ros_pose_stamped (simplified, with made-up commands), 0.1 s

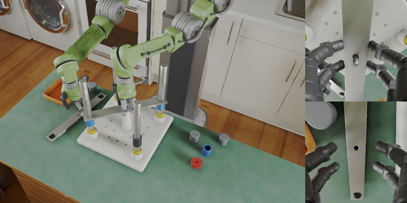R 593 -238 53, -1 0 -100, 18 98 0, 57, tips 18 -37 146, 18 37 147, -18 36 146, -18 -37 146. L 566 -2 161, 0 0 -100, 71 71 0, 32, tips 19 24 146, 18 -25 146, -18 -25 146, -18 23 146. Base. Camera 1264 419 1081, -62 -27 -74, -44 90 4
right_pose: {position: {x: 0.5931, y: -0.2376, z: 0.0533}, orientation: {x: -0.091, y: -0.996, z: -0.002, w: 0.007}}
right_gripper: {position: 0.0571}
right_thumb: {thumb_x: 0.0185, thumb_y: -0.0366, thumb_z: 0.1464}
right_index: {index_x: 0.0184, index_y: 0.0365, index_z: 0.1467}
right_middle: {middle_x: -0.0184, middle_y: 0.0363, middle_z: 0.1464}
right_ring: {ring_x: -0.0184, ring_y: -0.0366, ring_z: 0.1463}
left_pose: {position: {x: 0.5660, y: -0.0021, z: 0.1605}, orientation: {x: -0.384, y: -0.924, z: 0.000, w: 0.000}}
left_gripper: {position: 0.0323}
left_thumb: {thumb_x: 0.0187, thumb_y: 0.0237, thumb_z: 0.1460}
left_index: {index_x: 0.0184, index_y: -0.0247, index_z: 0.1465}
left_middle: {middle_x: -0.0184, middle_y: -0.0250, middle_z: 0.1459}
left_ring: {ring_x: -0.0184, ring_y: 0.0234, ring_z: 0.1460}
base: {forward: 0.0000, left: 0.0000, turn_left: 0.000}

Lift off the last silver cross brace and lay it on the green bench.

right_pose: {position: {x: 0.5932, y: -0.2370, z: 0.0533}, orientation: {x: -0.091, y: -0.996, z: -0.002, w: 0.007}}
right_gripper: {position: 0.0577}
right_thumb: {thumb_x: 0.0185, thumb_y: -0.0368, thumb_z: 0.1464}
right_index: {index_x: 0.0184, index_y: 0.0369, index_z: 0.1467}
right_middle: {middle_x: -0.0184, middle_y: 0.0367, middle_z: 0.1464}
right_ring: {ring_x: -0.0184, ring_y: -0.0369, ring_z: 0.1463}
left_pose: {position: {x: 0.5664, y: -0.0028, z: 0.1626}, orientation: {x: -0.384, y: -0.923, z: 0.000, w: 0.000}}
left_gripper: {position: 0.0173}
left_thumb: {thumb_x: 0.0187, thumb_y: 0.0059, thumb_z: 0.1401}
left_index: {index_x: 0.0184, index_y: 0.0024, index_z: 0.1358}
left_middle: {middle_x: -0.0184, middle_y: 0.0008, middle_z: 0.1364}
left_ring: {ring_x: -0.0184, ring_y: -0.0025, ring_z: 0.1356}
base: {forward: -0.0001, left: 0.0000, turn_left: 0.000}
